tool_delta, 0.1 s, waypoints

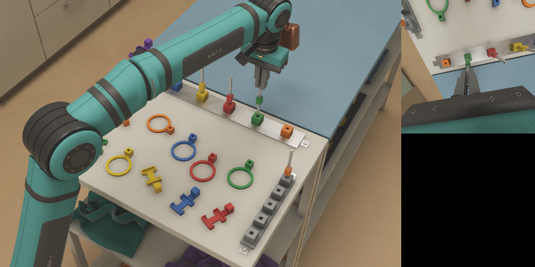R 150 937 1018, 0 100 0, -85 0 52, 5. Camera 1089, -1 74 67, 100 1 0

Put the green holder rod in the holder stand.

R500500503500500500495
